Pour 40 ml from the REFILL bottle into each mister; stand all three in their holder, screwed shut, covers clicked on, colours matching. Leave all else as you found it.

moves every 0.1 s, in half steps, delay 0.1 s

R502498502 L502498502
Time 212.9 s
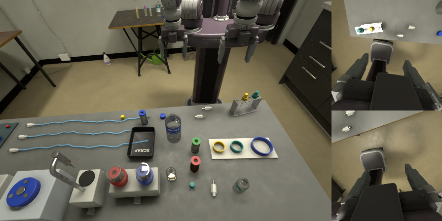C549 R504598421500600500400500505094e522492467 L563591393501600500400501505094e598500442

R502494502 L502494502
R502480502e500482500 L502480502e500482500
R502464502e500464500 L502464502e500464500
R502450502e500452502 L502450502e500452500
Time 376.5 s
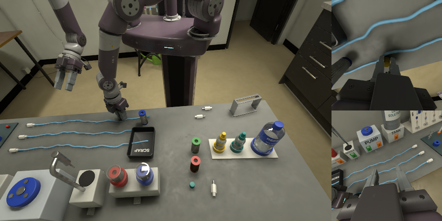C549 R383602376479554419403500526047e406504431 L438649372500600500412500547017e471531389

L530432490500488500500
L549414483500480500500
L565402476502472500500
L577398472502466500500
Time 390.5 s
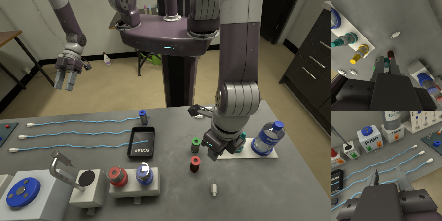C549 R383602376479554419403500526047e406504431 L537614309499600499424499435017e538506359

L600500575502480498500
L596498571502480498500
L586498565502484498500
L565500549500488498500
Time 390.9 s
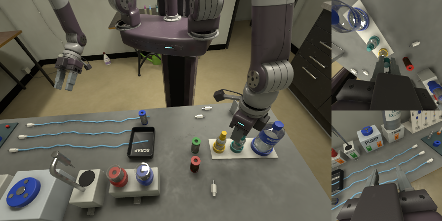C549 R384602376479554419403500526047e406504431 L557614323499600499434499425017e549501366

L544500532500492498500
L523500517
L506498508502498500500
hold
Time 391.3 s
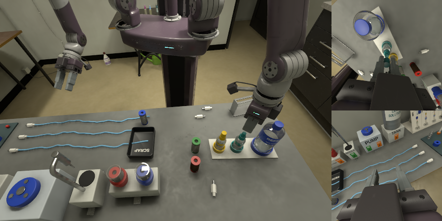C549 R384602376478554419403500526047e406504431 L564614329500600500437500422017e552500368

L500498502
hold
L500504502
L498510502
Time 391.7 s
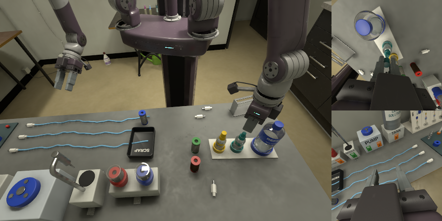C549 R384602376478554419403500526047e406504431 L564614329500600500438500422017e552500368

L496518500
L496522500
L498520502498500500500
L500512502
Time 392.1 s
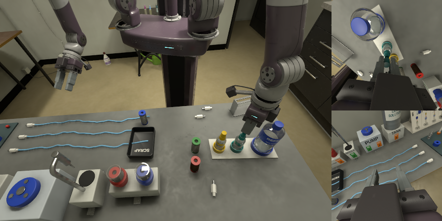C549 R384602376478554419403500526047e406504431 L564619329500600500438500422017e552503366

L500506502
hold
hold
hold
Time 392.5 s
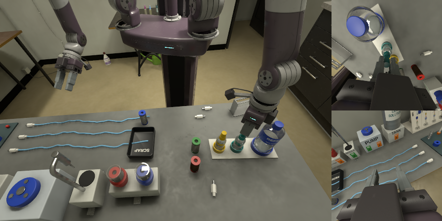C549 R384602376478554419403500526047e406504431 L564620329500600499438499422017e553504366

hold
L500500502
L500502502
L500502502
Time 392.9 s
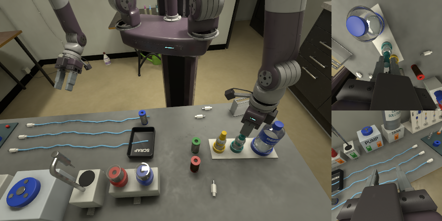C549 R384602376478554419403500526047e406504431 L564620329500600500438499422017e553504365

L500502502
L500502502
L500502502
L500502502
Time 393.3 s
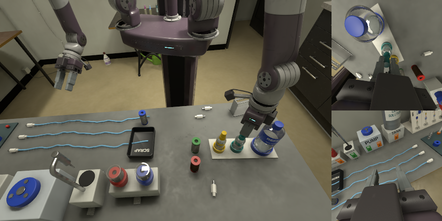C549 R384602376478554419403500526047e406504431 L564621329500600500438500422017e553504365

L500504502
L500506502
L500506502
L500508502
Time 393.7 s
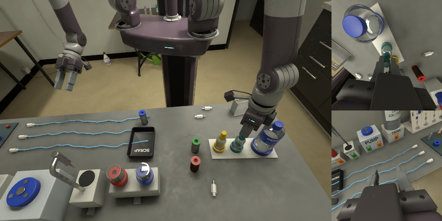C549 R384602376478554419403500526047e406504431 L564622329500600500438500422017e553505365

L500508502
L500508502
L502506502
L502506502
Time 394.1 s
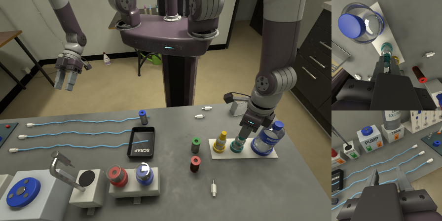C549 R384602376478554419403500526047e406504431 L564624329500600500438500422017e553507364

L500498502
hold
hold
hold
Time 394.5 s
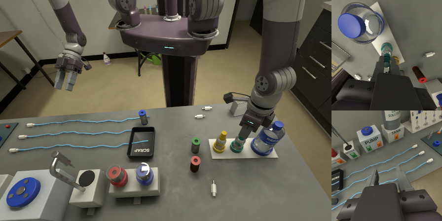C549 R384602376478554419403500526047e406504431 L564624329500600500438500422017e553507364

hold
hold
L500502502
L500508502
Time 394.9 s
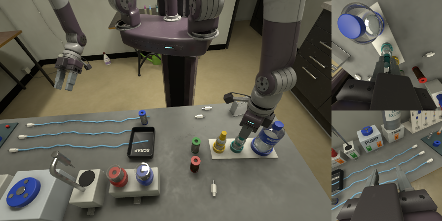C549 R384602376478554419403500526047e406504431 L564624329500600499438499422017e553507364

L500512502
L500516502
L502518504
L502518504
